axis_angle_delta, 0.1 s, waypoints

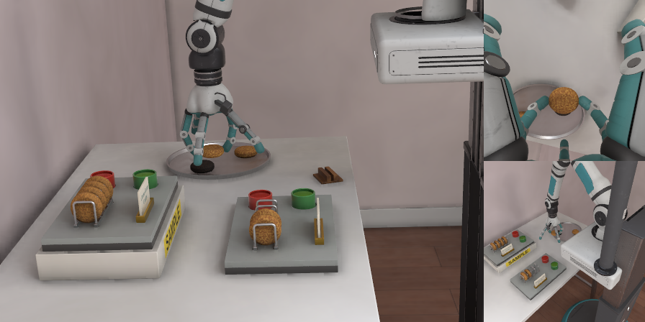R 511 -50 81, 0 0 -100, 90 -43 1, 158, tips 0 -119 127, 110 -36 131, 19 28 147, -69 94 130, -34 -11 147. Base. Camera 234 1607 617, 12 -94 -32, -99 -11 -6

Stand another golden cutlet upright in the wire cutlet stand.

position: -5.6 11.0 1.5; rotation: 0.02 0.04 -1.00 10.9; thumb: 0.0 0.0 0.1; index: 0.2 -0.1 -0.2; middle: -0.4 -0.4 -0.2; ring: 0.0 0.0 0.0; little: 0.5 0.3 -0.2
base: 0.0 -0.1 0.0
